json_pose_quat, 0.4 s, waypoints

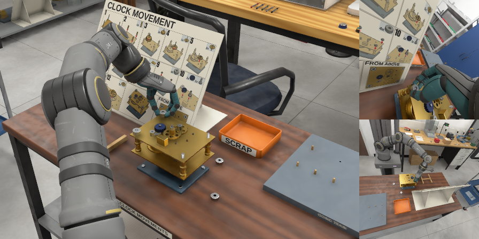R 505 289 119, -1 -1 -100, 59 -81 0, 11, tips 12 27 104, 20 50 105, 5 50 105. Base. Camera -143 -296 702, 63 52 -57, 63 -78 -1
{"arm": {"position": [0.505, 0.289, 0.119], "rotation": [0.002, 0.950, 0.312, -0.004], "gripper": 0.011, "thumb": [0.012, 0.027, 0.104], "index": [0.020, 0.050, 0.105], "middle": [0.005, 0.050, 0.105]}, "base": [0.000, 0.000, 0.000]}

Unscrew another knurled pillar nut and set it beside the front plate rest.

{"arm": {"position": [0.504, 0.288, 0.119], "rotation": [0.000, 0.697, 0.717, -0.003], "gripper": 0.000, "thumb": [0.014, 0.041, 0.100], "index": [0.019, 0.044, 0.103], "middle": [0.005, 0.046, 0.103]}}
